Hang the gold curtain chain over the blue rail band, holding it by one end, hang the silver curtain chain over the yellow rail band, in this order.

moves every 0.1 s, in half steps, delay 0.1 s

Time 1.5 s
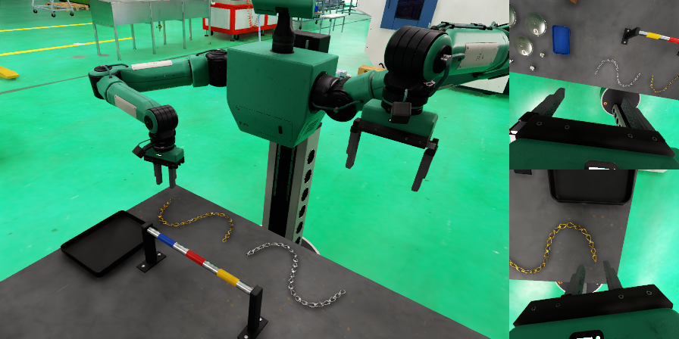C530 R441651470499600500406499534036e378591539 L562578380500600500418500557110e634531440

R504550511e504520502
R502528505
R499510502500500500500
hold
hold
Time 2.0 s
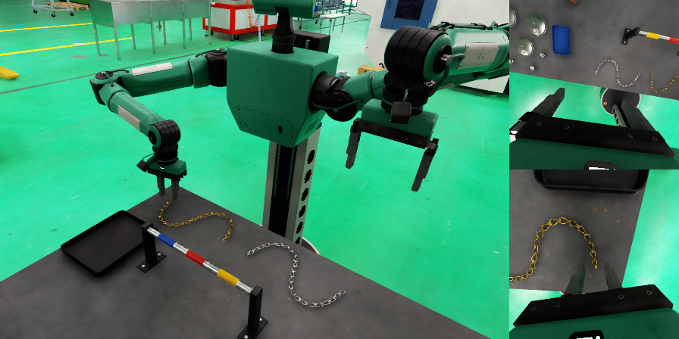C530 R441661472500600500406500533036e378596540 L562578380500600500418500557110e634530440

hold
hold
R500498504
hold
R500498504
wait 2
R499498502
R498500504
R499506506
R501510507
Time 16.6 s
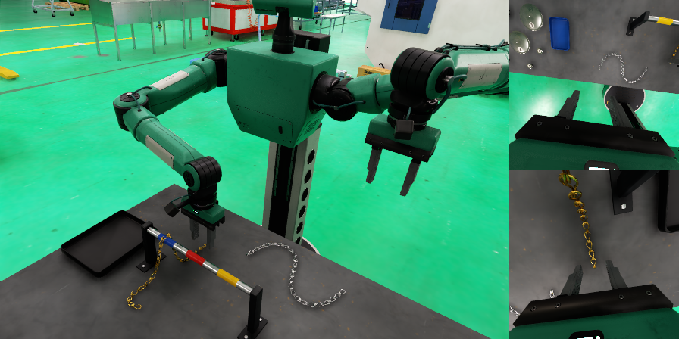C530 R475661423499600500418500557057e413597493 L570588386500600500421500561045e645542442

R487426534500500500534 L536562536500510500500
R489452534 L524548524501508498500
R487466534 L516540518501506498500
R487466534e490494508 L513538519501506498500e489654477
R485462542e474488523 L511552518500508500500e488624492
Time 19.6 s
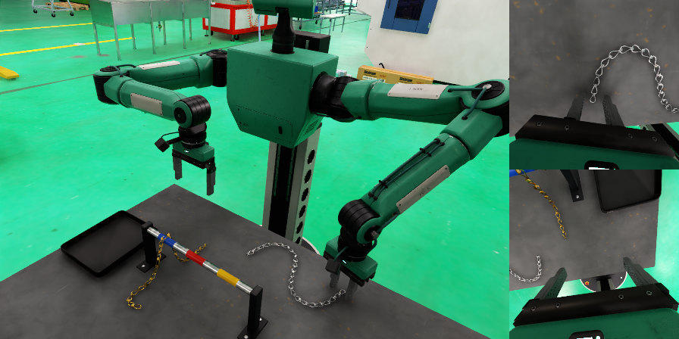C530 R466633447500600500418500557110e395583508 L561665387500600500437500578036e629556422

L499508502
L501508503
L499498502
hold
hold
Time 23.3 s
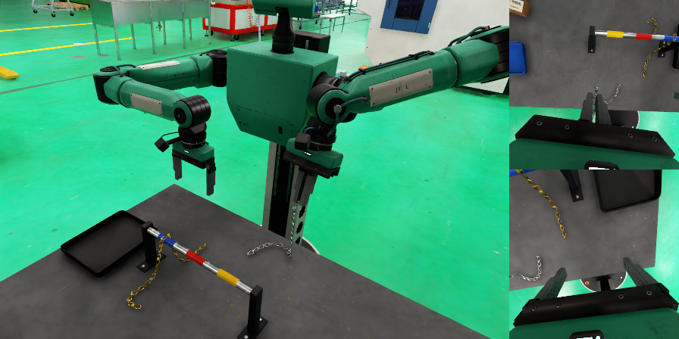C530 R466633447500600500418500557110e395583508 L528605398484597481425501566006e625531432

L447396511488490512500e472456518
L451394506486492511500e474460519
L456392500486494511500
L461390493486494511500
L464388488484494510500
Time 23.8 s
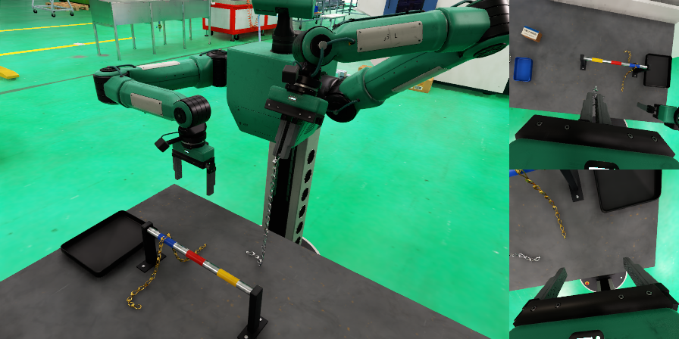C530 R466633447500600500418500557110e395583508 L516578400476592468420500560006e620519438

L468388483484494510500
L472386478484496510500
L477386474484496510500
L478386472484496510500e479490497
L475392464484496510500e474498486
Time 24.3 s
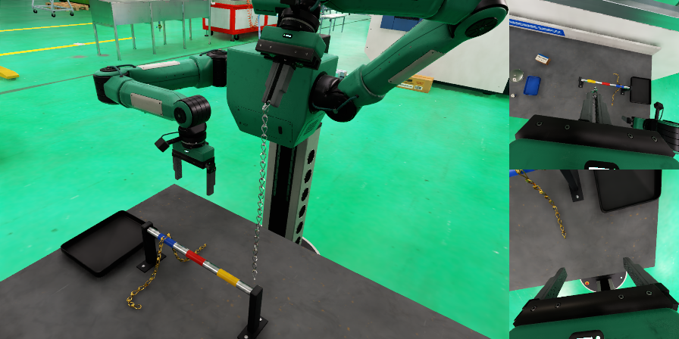C530 R466633447500600500418500557110e395583508 L508548394470584455417500556006e615510445

L469398453484498510500e464496483
L459412441485498509500e451498473
L451432433488498508500e440502463
L445464424489498506500e431514453
L440490420e428524447
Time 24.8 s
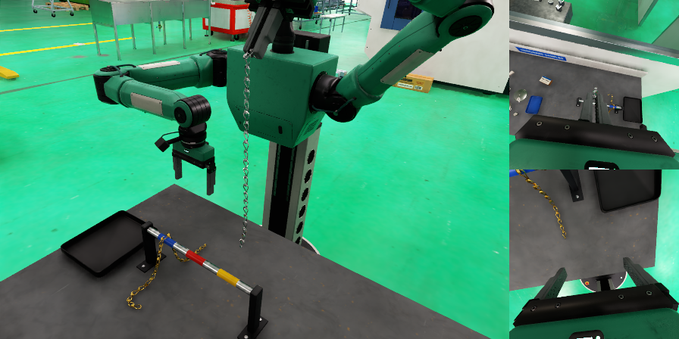C530 R466633447500600500418500557110e395583508 L499526379465576446416500554006e604510439

L442522420495500502500e432536442
L448548427497500503500e446536451
L457574440497500503500e461536460
L467590456e474534466
L476600467
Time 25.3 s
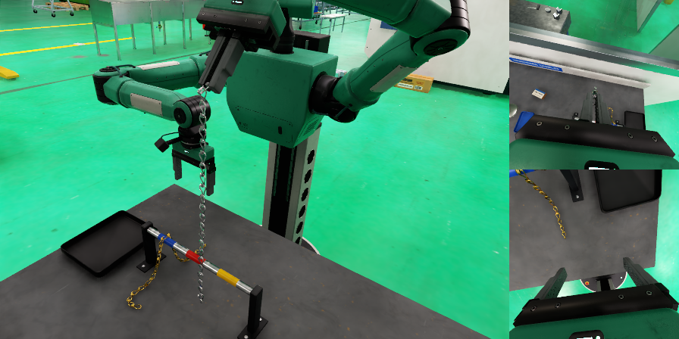C530 R466633447500600500418500557110e395583508 L485538359464574443416500554006e590517427

L479604473
L482598476
L484588482
L489568486
L491548491
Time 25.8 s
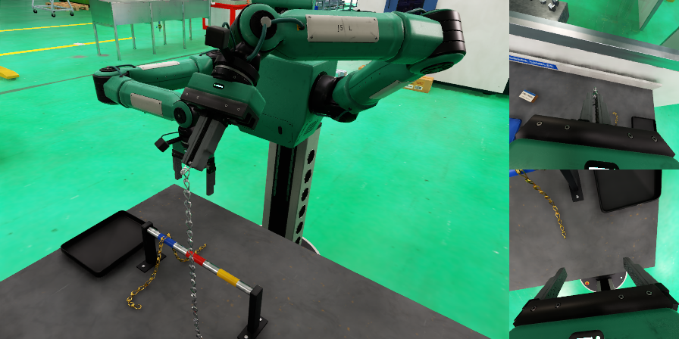C530 R466633447500600500418500557110e395583508 L480563352464574443416500554006e587525421

L495526497
hold
hold
hold
hold
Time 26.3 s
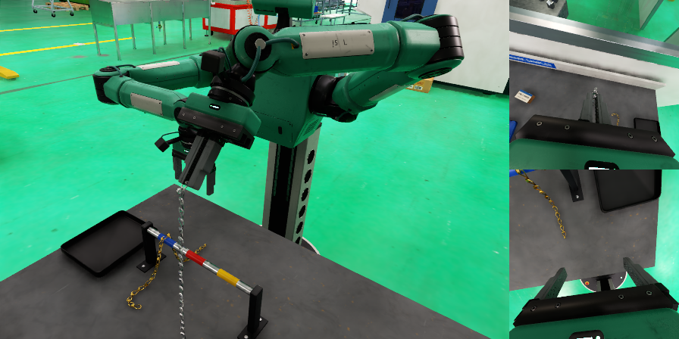C530 R466633447500600500418500557110e395583508 L479568351464574443416500554006e586527419

L509512515503500499500
L521528532507500494500
L534546551512502492500e527514495
L541558563518502491500e533516495
L550568574519500487500e535516496
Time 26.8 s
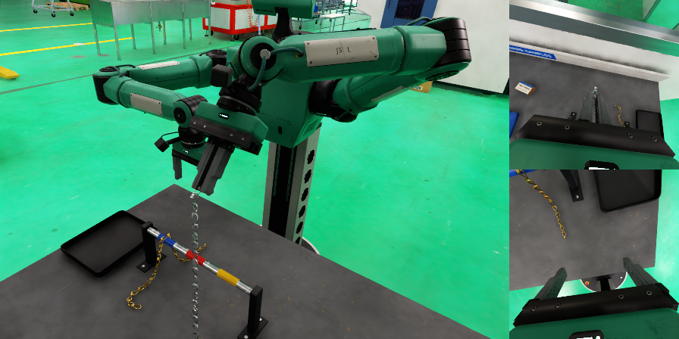C530 R466633447500600500418500557110e395583508 L484576358466578448416500555006e590528419

L555570581522500486500
L559566587523502484500
L561560592523502484500
L564548596523502484500
L567540599525500485500e543514507
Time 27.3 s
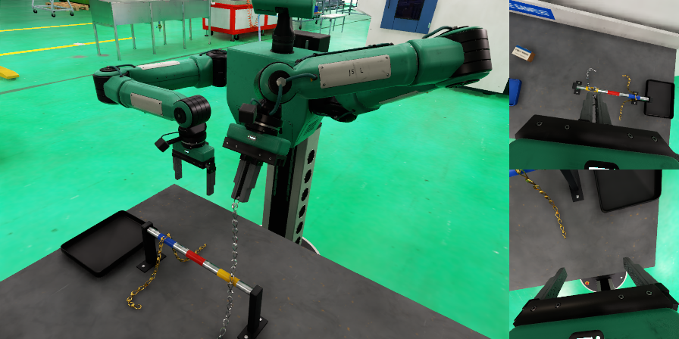C530 R466633447500600500418500557110e395583508 L499593379476590464417500556006e601531420

L568536600525500485500e543518507
L567538599523502484500e539516507
L561552592523502484500e530518503
L554566582523500484500e520522496
L546584567520500485500e508528488
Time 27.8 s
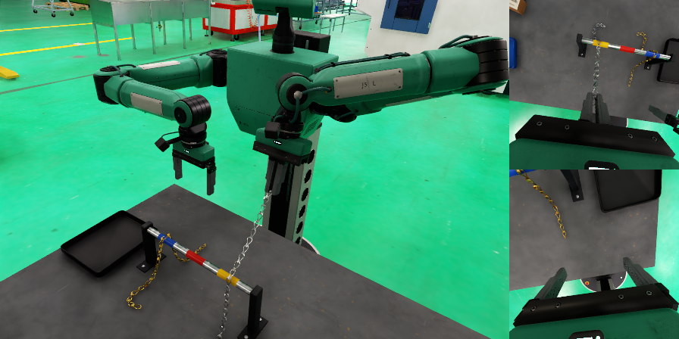C530 R466633447500600500418500557110e395583508 L516606403488598483418500557006e613535422

L535596554517502488500e495530482
L521606536516502490500e481532474
L510610520513500491500e469534468
L498610499510500493500
L484608482506500496500e436522466
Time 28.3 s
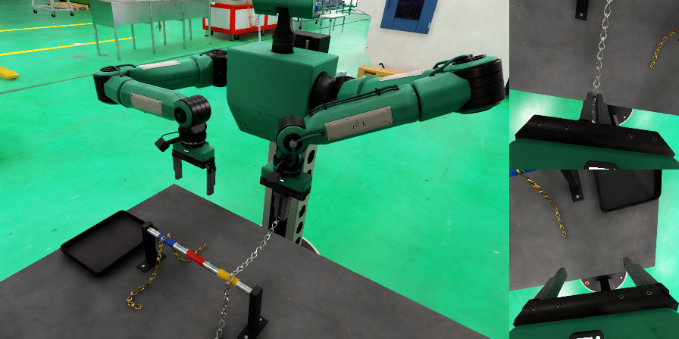C530 R466633447500600500418500557110e395583508 L522633412499600497418500557006e611543417

L473600463e418512469
L465592453500500500500
L465580451
L467570456
L476552467
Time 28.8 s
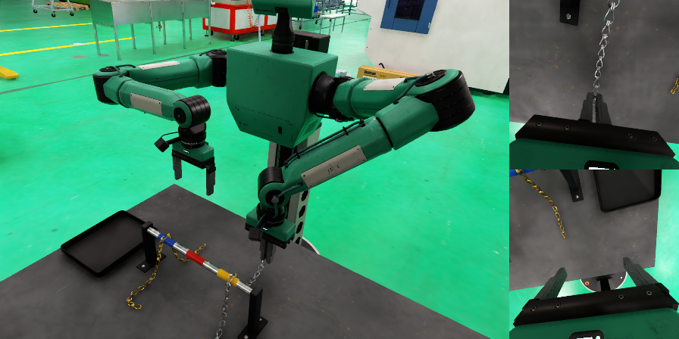C530 R466633447500600500418500557110e395583508 L515658401500600500418500557006e593549409

L483534479
L492514490
hold
L499498502
hold
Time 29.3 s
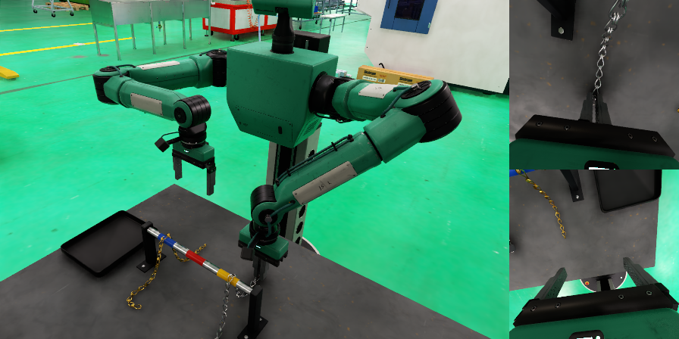C530 R466633447500600500418500557110e395583508 L512665397500600500418500557006e587554406

hold
L498498504500500500520
hold
hold
hold
L501492503500500500509
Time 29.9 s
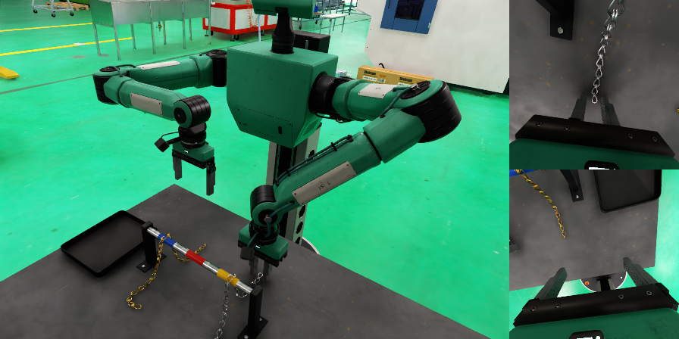C530 R466633447500600500418500557110e395583508 L512665397500600500418500557026e587554406

L501474503
L501454503500500500540
L503432508500500500540
L508420517500500500540
L517414525498500499534
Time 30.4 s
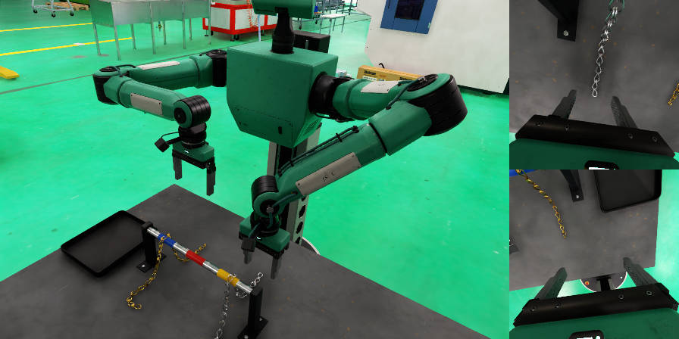C530 R466633447500600500418500557110e395583508 L512657397499600500418499557075e590550408

L523416535
L525424540e545474523
L525438540
L523452537
L517466530
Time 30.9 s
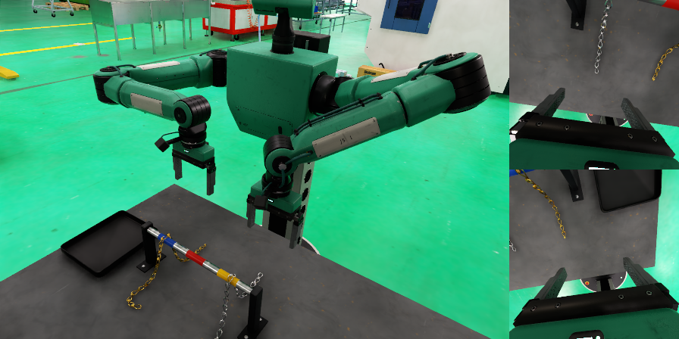C530 R466633447500600500418500557110e395583508 L518637406499600499418500557109e602541415

L509482518
hold
hold
hold
hold
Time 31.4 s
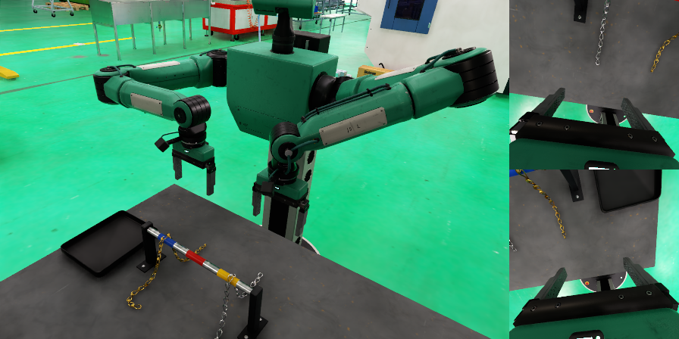C530 R466633447500600500418500557110e395583508 L520632409500600499418500557109e606540417

hold
hold
hold
hold
hold
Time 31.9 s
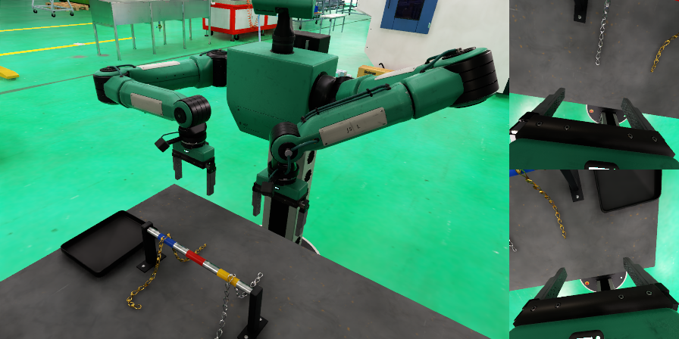C530 R466633447500600500418500557110e395583508 L520632409500600499418500557109e606540417

hold
hold
hold
hold
hold
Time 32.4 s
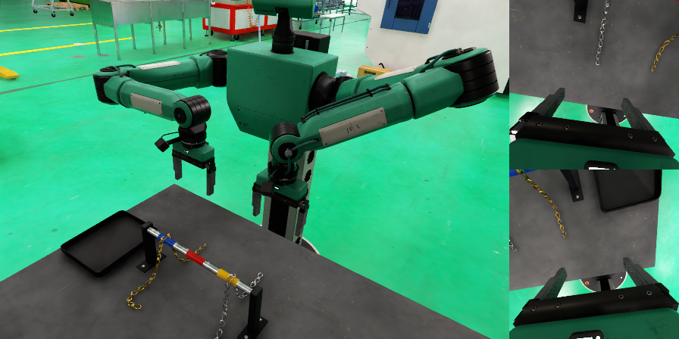C530 R466633447500600500418500557110e395583508 L520632409500600499418500557109e606540417

done
